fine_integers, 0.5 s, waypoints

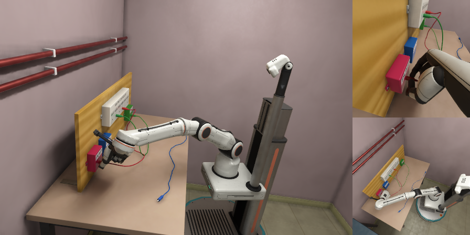R 784 208 92, 48 -12 -87, -25 -97 0, 0, tips 22 53 154, 26 79 156, 9 64 89, -14 61 80, -31 59 72. Base. Camera 655 1225 757, -18 -91 -37, -98 15 12
78351,20799,9205,29527,-3830,7887,0,2226,5262,15367,2590,7940,15647,927,6379,8900,-1408,6069,7971,-3143,5908,7218,0,0,0

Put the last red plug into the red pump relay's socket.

78096,20848,9061,29531,-3789,7823,24,2728,7143,14407,2993,6018,14543,927,6478,8798,-1508,6169,7870,-3021,5904,7278,37,-3,-5
